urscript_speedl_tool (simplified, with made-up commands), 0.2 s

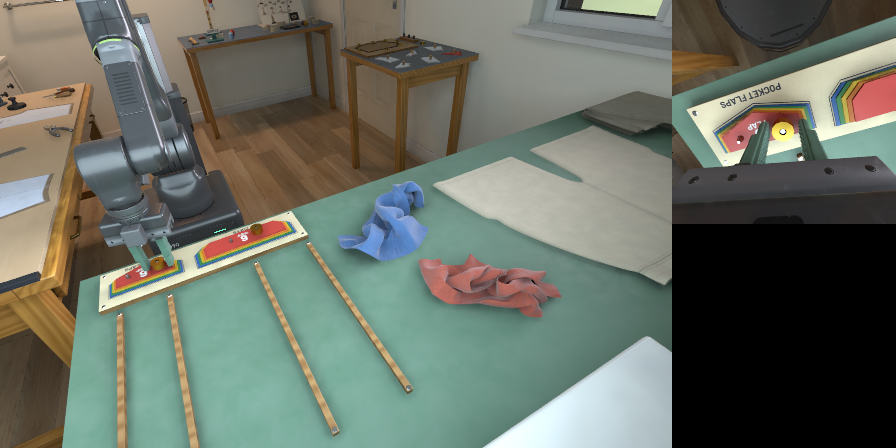R -400 480 528, 0 100 0, 97 0 23, 36. Base. Camera 1302, -5 61 79, 100 8 0

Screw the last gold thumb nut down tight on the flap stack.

speedl(in_tool([0.002, 0.000, 0.000, 0.00, 0.00, -1.99]), a=5)
rq_move(171)
set_base([0.000, 0.000, 0.00])
